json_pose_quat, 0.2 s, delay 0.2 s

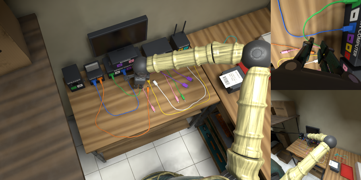R 717 -69 86, 7 5 -100, 92 -38 5, 23. Camera 206 136 1320, 36 -13 -92, -36 -93 -1
{"arm": {"position": [0.717, -0.069, 0.086], "rotation": [0.001, 0.830, 0.557, 0.042], "gripper": 0.023}}

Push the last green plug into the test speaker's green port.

{"arm": {"position": [0.675, -0.145, 0.086], "rotation": [-0.002, 0.561, 0.827, 0.026]}}
